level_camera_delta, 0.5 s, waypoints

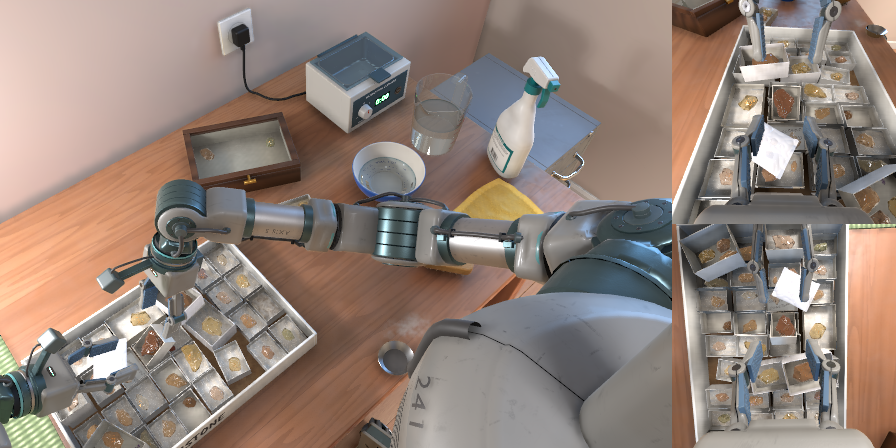R -255 794 382, -30 92 -27, -67 0 74, 56. L -320 839 325, 62 55 56, 67 0 -74, 51. Base. Camera 1656, 3 81 58, 100 -3 0

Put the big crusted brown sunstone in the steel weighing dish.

R493528493 L506497501495505494484 B500499500
